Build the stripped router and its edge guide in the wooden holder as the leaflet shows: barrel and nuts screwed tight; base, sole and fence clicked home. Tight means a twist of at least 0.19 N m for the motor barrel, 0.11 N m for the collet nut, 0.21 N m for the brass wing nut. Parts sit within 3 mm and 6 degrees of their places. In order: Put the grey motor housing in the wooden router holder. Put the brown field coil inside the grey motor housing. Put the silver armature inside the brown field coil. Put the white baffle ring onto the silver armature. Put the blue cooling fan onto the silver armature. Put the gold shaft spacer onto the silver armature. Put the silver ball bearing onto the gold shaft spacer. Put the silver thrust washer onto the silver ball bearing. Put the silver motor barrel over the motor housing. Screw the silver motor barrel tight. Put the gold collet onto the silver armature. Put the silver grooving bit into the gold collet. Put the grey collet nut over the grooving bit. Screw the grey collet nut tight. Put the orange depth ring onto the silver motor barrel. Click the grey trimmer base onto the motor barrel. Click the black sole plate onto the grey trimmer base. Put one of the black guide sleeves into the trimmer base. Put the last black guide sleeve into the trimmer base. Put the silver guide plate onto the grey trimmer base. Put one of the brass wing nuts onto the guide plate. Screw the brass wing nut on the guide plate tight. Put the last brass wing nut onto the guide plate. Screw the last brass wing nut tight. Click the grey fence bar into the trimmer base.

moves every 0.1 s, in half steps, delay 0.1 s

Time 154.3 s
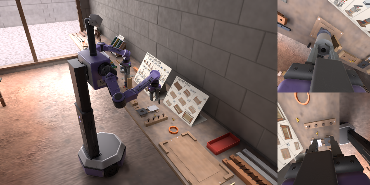C532 R530726581500600500413500451041e466695532 L465737723500600500574500433036e394677768

L500514500
L500514500
L500514500
L498514500e502514498
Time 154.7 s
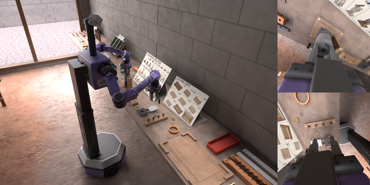C532 R530726581500600500413500451041e466695532 L465739723500600500574500433036e394678768

L498514500
L498512500
L500512500
L500512500
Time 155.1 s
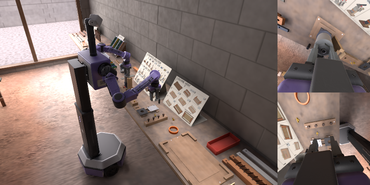C532 R530726581500600500413500451041e466695532 L465742723500600500574500433036e394680768

L500510500
L500508500
L500506500
hold
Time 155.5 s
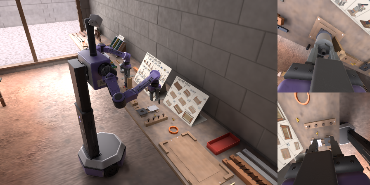C532 R530726581500600500413500451041e466695532 L465744723500600500574500433036e394681767

L500500500
hold
hold
hold
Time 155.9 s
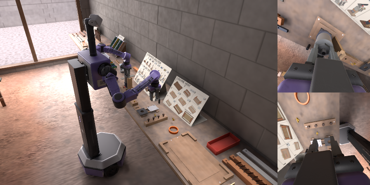C532 R530726581500600500413500451041e466695532 L465744723500600500574500433036e394681767

hold
hold
L500500500500534500500
L500500500500570500500e496512501
L500500500500608500500
